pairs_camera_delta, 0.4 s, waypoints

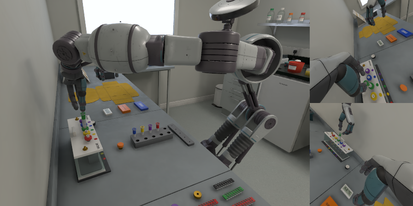R -274 -165 1120, 0 92 40, -72 27 -64, 81, tips 21 9 153, 33 109 155, 9 112 155. L -300 11 747, 8 95 29, 63 18 -76, 24, tips 21 -36 153, 34 -80 154, 9 -81 154. Base. Camera 544, 1 -92 -40

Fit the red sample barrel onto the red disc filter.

R: position x=+0 y=+0 z=+0 rotation rx=+0.2 ry=+0.6 rz=-0.1 grip=-25 thumb thumb_x=+0 thumb_y=+10 thumb_z=+0 index index_x=+0 index_y=-11 index_z=-1 middle middle_x=+0 middle_y=-13 middle_z=+0 | L: position x=+20 y=-6 z=+7 rotation rx=-0.1 ry=-0.3 rz=-0.4 thumb thumb_x=+0 thumb_y=+0 thumb_z=+0 index index_x=+0 index_y=+0 index_z=+0 middle middle_x=+0 middle_y=+0 middle_z=+0 | base forward=+0 left=+0 turn_left=+0.0
